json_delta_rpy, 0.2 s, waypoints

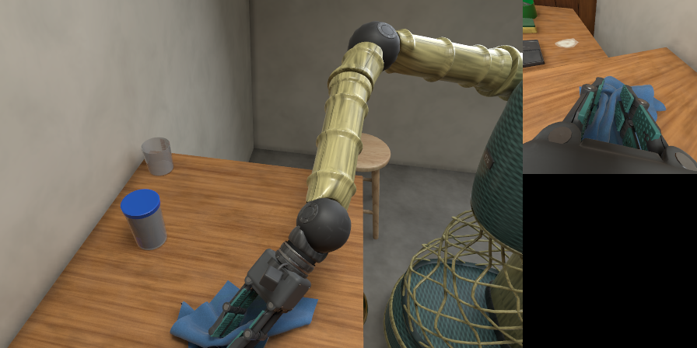R 722 581 936, 52 63 -58, 77 -64 0, 30. Camera 613 841 1516, 16 -74 -65, -98 -20 -1

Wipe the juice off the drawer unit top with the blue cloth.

{"arm": {"position": {"x": 0.2, "y": 0.0, "z": 4.7}, "rotation": {"roll": 0.1, "pitch": -0.5, "yaw": 0.5}, "grip": 0.63}}
